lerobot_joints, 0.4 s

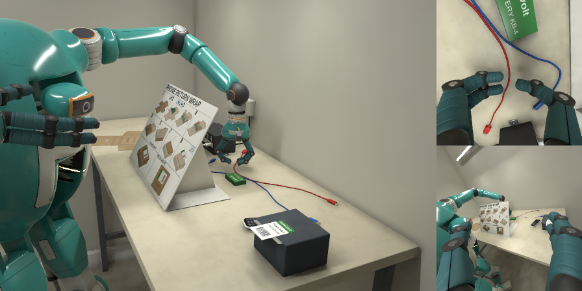R joints 22 42 40 109 -57 94 -112, 364 -309 360, 26 96 -9, 92 -28 -27, 126, tips 0 -75 146, 12 74 147, -12 74 147. L joints 80 78 -97 90 98 -59 45, 450 412 20, -2 -1 -100, -94 -33 2, 18, tips 0 18 130, 12 -16 131, -12 -17 131. Torso joints 481. Base. Camera 753 -762 497, -28 90 -32, 95 30 1
{"right_j1.pos": 22.4, "right_j2.pos": 42.1, "right_j3.pos": 39.6, "right_j4.pos": 108.9, "right_j5.pos": -56.6, "right_j6.pos": 94.2, "right_j7.pos": -112.0, "right_grip.pos": 100, "right_thumb_x.pos": 0.0, "right_thumb_y.pos": -74.9, "right_thumb_z.pos": 145.6, "right_index_x.pos": 11.5, "right_index_y.pos": 73.6, "right_index_z.pos": 146.7, "right_middle_x.pos": -11.5, "right_middle_y.pos": 73.6, "right_middle_z.pos": 146.7, "left_j1.pos": 80.0, "left_j2.pos": 78.1, "left_j3.pos": -97.1, "left_j4.pos": 90.4, "left_j5.pos": 98.0, "left_j6.pos": -59.1, "left_j7.pos": 45.5, "left_grip.pos": 14, "left_thumb_x.pos": 0.0, "left_thumb_y.pos": 18.2, "left_thumb_z.pos": 130.0, "left_index_x.pos": 11.5, "left_index_y.pos": -16.5, "left_index_z.pos": 131.2, "left_middle_x.pos": -11.5, "left_middle_y.pos": -16.6, "left_middle_z.pos": 131.1, "t1.pos": 480.8, "forward.pos": 0.0, "left.pos": 0.0, "turn_left.pos": 0.0}

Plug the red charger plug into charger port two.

{"right_j1.pos": 22.4, "right_j2.pos": 42.1, "right_j3.pos": 39.6, "right_j4.pos": 108.9, "right_j5.pos": -56.6, "right_j6.pos": 94.2, "right_j7.pos": -112.0, "right_grip.pos": 100, "right_thumb_x.pos": 0.0, "right_thumb_y.pos": -74.9, "right_thumb_z.pos": 145.6, "right_index_x.pos": 11.5, "right_index_y.pos": 73.6, "right_index_z.pos": 146.8, "right_middle_x.pos": -11.5, "right_middle_y.pos": 73.6, "right_middle_z.pos": 146.8, "left_j1.pos": 77.8, "left_j2.pos": 76.7, "left_j3.pos": -97.3, "left_j4.pos": 88.9, "left_j5.pos": 96.8, "left_j6.pos": -56.9, "left_j7.pos": 43.8, "left_grip.pos": 14, "left_thumb_x.pos": 0.0, "left_thumb_y.pos": 18.1, "left_thumb_z.pos": 129.9, "left_index_x.pos": 11.5, "left_index_y.pos": -17.0, "left_index_z.pos": 131.2, "left_middle_x.pos": -11.5, "left_middle_y.pos": -16.7, "left_middle_z.pos": 131.0, "t1.pos": 480.8, "forward.pos": -0.1, "left.pos": 0.1, "turn_left.pos": 0.0}
